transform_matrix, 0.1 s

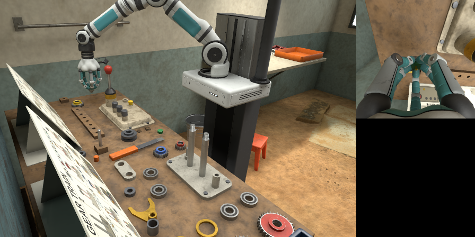R 528 -417 100, 1 0 -100, 72 70 1, 16, tips 0 -15 146, 15 -5 146, 10 13 147, -9 14 146, -15 -5 146. Base. Camera 892 885 572, -52 -73 -45, -82 57 4
matrix: -0.696 0.718 0.008 0.528 0.718 0.696 0.002 -0.417 -0.004 0.007 -1.000 0.100; gripper: 0.016; thumb: 0.000 -0.015 0.146; index: 0.015 -0.005 0.146; middle: 0.010 0.013 0.147; ring: -0.009 0.014 0.146; little: -0.015 -0.005 0.146
base: 0.000 0.000 0.000

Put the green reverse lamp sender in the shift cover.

matrix: -0.803 0.596 0.003 0.479 0.596 0.803 0.000 -0.412 -0.002 0.002 -1.000 0.105; gripper: 0.002; thumb: 0.000 0.001 0.136; index: -0.006 0.002 0.132; middle: -0.004 -0.006 0.132; ring: 0.004 -0.005 0.131; little: 0.005 0.002 0.133
